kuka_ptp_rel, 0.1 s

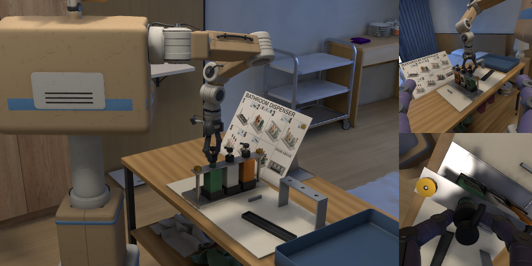R joints 78 61 -115 111 -58 -18 165, 279 -385 1007, 1 -1 -100, 88 -48 1, 27, tips 0 -21 145, 0 23 146. L joints 41 44 -34 82 -77 47 107, 364 152 1260, -13 -99 -7, -99 14 -7, 126, tips 0 75 146, 0 -74 147. Torso joints 750. Base. Camera -1429 -368 1784, 93 2 -37, 2 -100 0

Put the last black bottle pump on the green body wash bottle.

R: PTP_REL {A1 -0.28, A2 -0.15, A3 -0.03, A4 -0.33, A5 0.31, A6 -0.06, A7 -0.21}
R: GRIP(12.3)
